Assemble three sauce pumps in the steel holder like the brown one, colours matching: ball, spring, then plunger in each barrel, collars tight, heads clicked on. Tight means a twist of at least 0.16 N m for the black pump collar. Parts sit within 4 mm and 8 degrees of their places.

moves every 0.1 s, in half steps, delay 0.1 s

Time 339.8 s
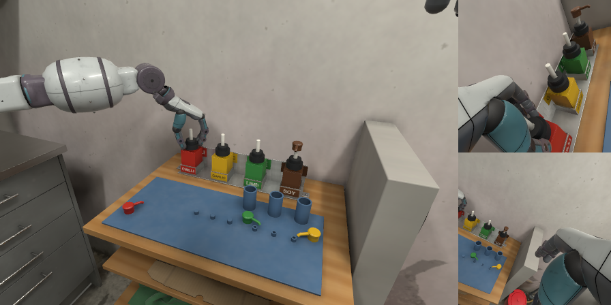C527 R543491301500600500546500589119t521486652i530630654m506630655e582508204 L470590448499600500411499455040t530473653i529410654m505415654e348539381

L500500500500524500500t488475493
hold
Lt487475493i500516496m502508497
L501500502
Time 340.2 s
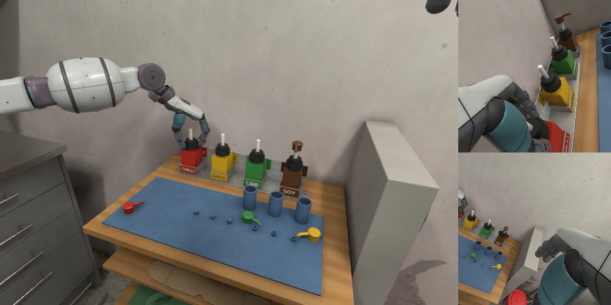C527 R543491301500600500546500589119t521486652i530630654m506630655e582508203 L471591447499600500405499468040t529473653i530412654m505414655e350540381

L501500502500510500500t486475493e505496501
L501500502500526500500e515500502
L501500502500534500500t485475493
L500500500500524500500
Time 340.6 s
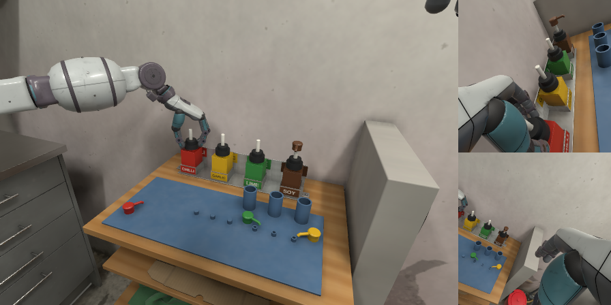C527 R543491301500600500546500589119t521486652i530630654m506630655e582508204 L471591448499600500403499478040t526473653i530411654m505414654e351540381

L502500499
hold
Lt486475493m501507498
Lt494485497i500510498m501504499
Lt499497500i500502500m500501500
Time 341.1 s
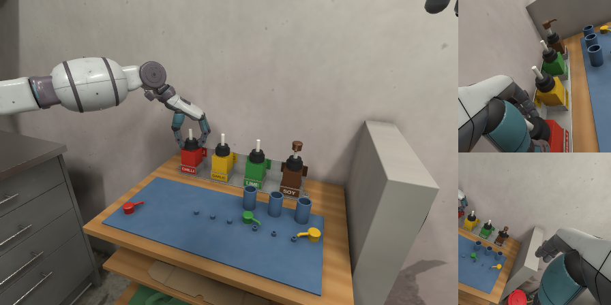C527 R543491301500600500546500589119t521486652i530630654m506630655e582508204 L471591448499600500402499483041t526473653i530411654m505414654e353541382

Lt500501500i500499500m500499500
hold
Lt499500500i500499500m500499500
Lt499500500i500499500m500499500
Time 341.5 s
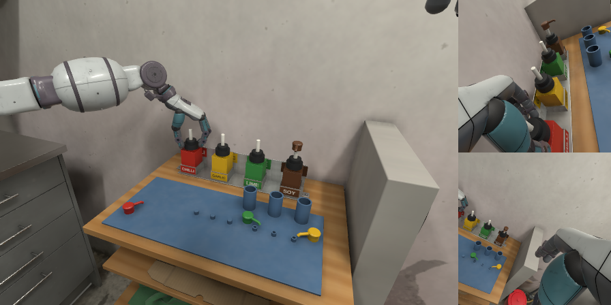C527 R543491301500600500546500589119t521486652i530630654m506630655e582508204 L471591448499600500401499484045t527476654i530410655m505413654e353541382

Lt499503500i500496500m500496500
Lt497505499i500494500m500490500
Lt495505499m501492500
Lt496502500i500498500
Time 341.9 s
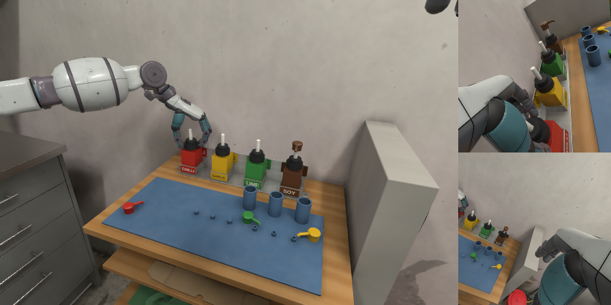C527 R543491301500600500546500589119t521486652i530630654m506630655e582508204 L471591448499600500401499485054t525480653i530405655m505406655e353541382

hold
Lt499499500
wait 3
L500478500
L500452500
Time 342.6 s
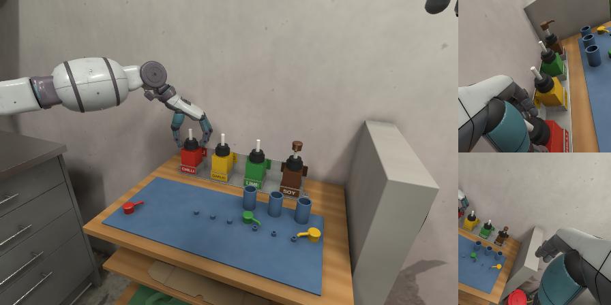C527 R543491301500600500546500589119t521486652i530630654m506630655e582508204 L471590448499600500401499485056t522480653i530404655m506404655e353541382

L500424500
L500412500e506458506
L502412499e509456506
L502426499e507464503
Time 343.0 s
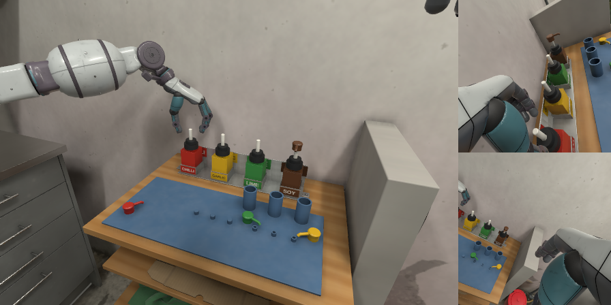C527 R543491301500600500546500589119t521486652i530630654m506630655e582508204 L471574448499600500401499485056t522480653i530404655m506404655e354535382

L500458500e507478503
hold
hold
hold
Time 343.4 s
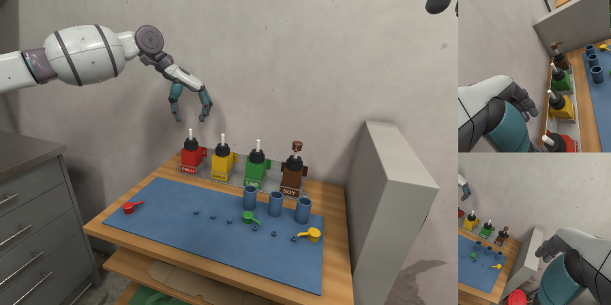C527 R543491301500600500546500589119t521486652i530630654m506630655e583509204 L471567448499600500401499485056t522480653i530404655m506404655e354530383

hold
Lt499503501i499495501m500506498
Lt499513502i497484502m500525485
L500500500t499524501i494473500m501535466
Lt500526498i493474497m502534449
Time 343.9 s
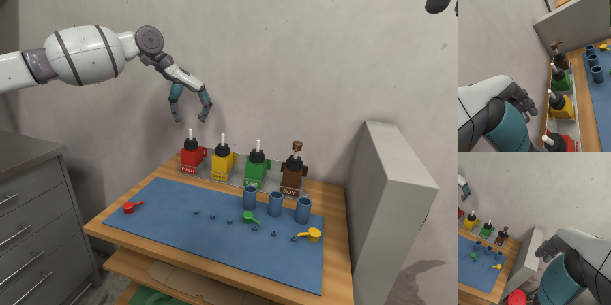C527 R543491301500600500546500589119t521486652i530630654m506630655e582509204 L471567448499600500401499485059t521485654i528398656m506413650e355530383

Lt501521497i495483496m502517456
Lm501506478
Lm501502492
Lm500500496
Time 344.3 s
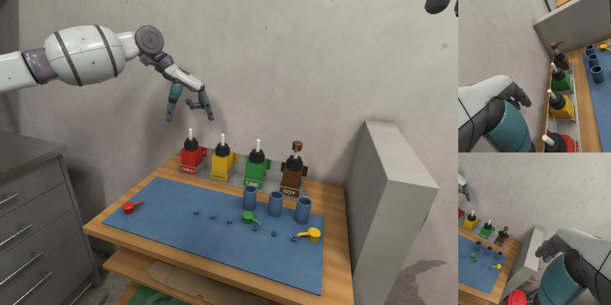C527 R543491301500600500546500589119t521486652i530630654m506630655e582509204 L471567448499600500401499485084t522513652i522371653m508445597e354530383

hold
hold
L517494482500506500500t500492502i500509502
L538490463500512500500t500489502i500513502
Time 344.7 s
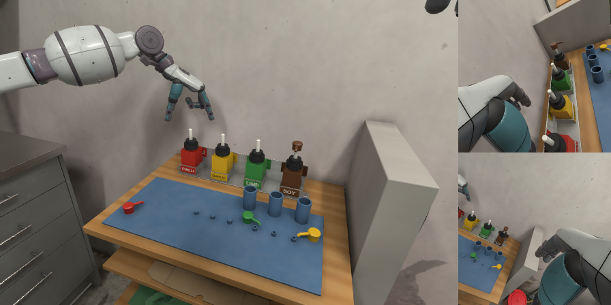C527 R543491301500600500546500589119t521486652i530630654m506630655e582509204 L471567448499600500401499485086t522514652i522371653m508445593e354530383

L561496442500516500500t500486501i500514501
L570506431500520500500t500488500i500512500e538502505
L578514424498522501500t500490500i500510500e544506503
L580516423500524500500t499491500i499510500e548512501
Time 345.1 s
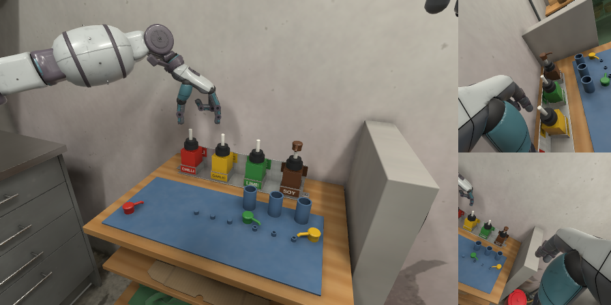C527 R543491301500600500546500589119t521486652i530630654m506630655e582509204 L482566437499600500400499496063t522499654i522387655m508445593e360531383

L580520423499524498500t500490500i500511500e552514501
L578520424499522498500t500490500i500511500e554512500
L578522424497522499500t500490500i501511500e557516498
L580524423500524500500t500491500i501511500e561518496
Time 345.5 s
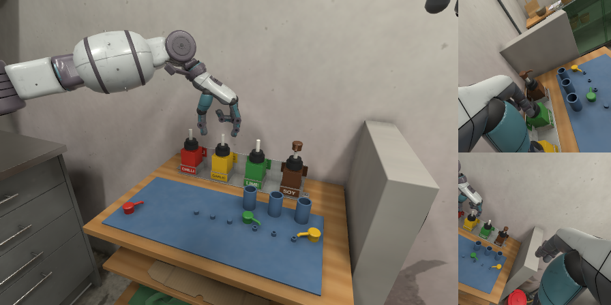C527 R543491301500600500546500589119t521486652i530630654m506630655e582508204 L498570421499600500401499513045t522488654i521400655m508445593e371533384

L578526424500524500500t500491500i500505500e565516495
L578528424500522500500t500491500i500504500e566514493
L576530425499522498500t500496499i500506499m500500499e566516490
L576530425499522498500t500501500i500501500m501500500e570518488
